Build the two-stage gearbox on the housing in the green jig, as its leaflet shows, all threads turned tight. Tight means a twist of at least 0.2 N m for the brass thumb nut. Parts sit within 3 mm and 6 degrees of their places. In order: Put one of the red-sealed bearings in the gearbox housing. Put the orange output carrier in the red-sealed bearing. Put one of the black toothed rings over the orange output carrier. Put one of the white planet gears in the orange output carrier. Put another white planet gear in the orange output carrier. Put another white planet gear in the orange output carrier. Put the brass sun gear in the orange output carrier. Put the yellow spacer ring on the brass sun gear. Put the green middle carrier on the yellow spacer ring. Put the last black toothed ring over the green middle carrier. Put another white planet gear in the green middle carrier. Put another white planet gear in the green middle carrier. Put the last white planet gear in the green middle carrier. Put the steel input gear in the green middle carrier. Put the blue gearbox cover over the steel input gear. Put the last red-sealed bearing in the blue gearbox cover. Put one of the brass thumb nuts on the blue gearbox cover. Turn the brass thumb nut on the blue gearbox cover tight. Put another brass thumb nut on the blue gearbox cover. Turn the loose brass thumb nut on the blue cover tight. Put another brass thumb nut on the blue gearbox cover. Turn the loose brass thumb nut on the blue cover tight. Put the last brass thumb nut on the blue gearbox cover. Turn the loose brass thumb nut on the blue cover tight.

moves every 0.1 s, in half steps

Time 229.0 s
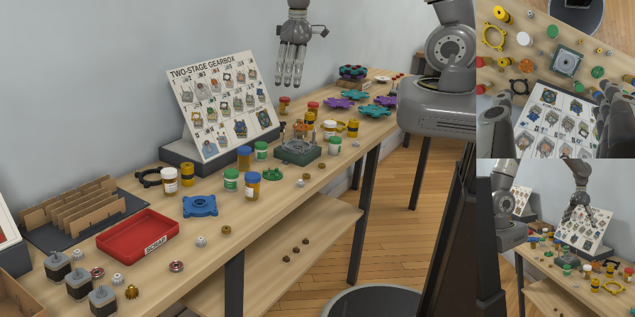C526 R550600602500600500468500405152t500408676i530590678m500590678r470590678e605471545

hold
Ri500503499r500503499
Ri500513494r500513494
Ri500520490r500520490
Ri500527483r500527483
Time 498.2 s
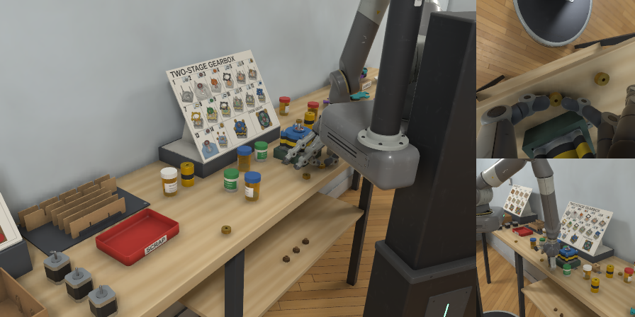C526 R574666565483598491413481455018t500478658i530625657m500520660r470624657e605504551

Rt500499499m500499499
Rt500501498i500496503m500496497r500497503
Rt500503497i500493506m500493496r500493506
Ri500492506r500493506
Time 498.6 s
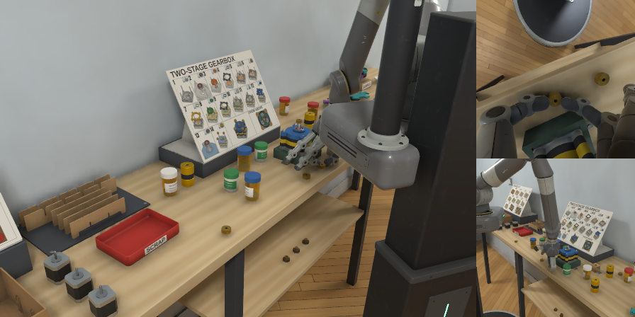C526 R574666565483598491413481455018t500478658i530621660m500519660r470622660e605504551

R500496500t500505498i500492506m500492497r500492506
R500492500i500492506r500492506
R500488500i500492505r500492506
R500488500i500492505r500492505
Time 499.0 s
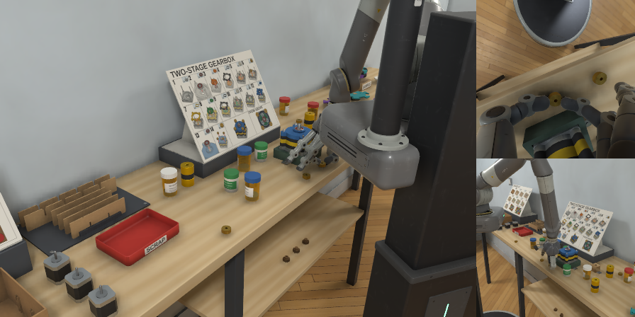C526 R574665565483598491413481455017t500478658i530610668m500519660r470611668e605502550

Ri500492505m500492496r500492505
Ri500492505r500492505
Ri500492505r500492505
Ri500491504r500494503
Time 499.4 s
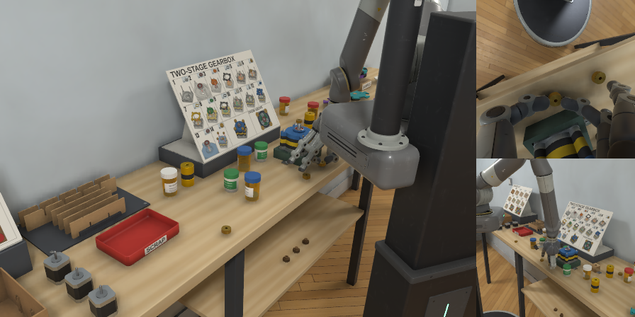C526 R574664565483598491413481455017t500478658i530600674m500519660r470601674e606502550

R500496500
R500476502e495480485
R499452506500498500500i500499501r500497501
R497430517500490500500
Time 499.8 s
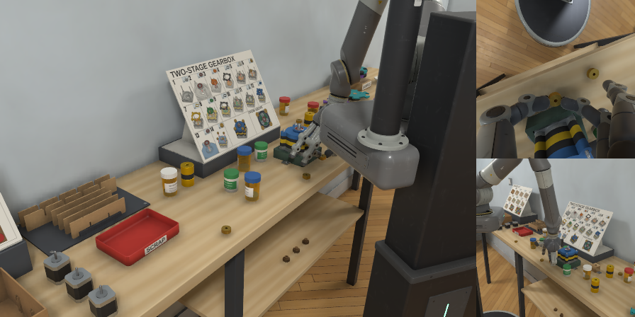C526 R574657566483598491414481454017t500478658i530595676m500519660r470597675e605497546

R495420529498480500500
R493422550498470500500
R492430565498462500500
R489442571496458503500
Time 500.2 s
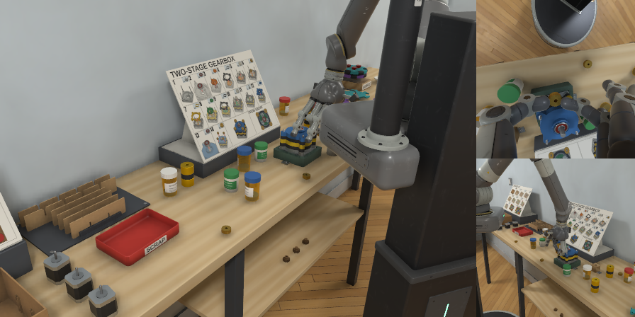C526 R572640578485598487428480434017t500478658i530595676m500519660r470596676e607490539

R489454571496458503500
R491468561498466502500
R494480544498476502500
R496490521500486500500
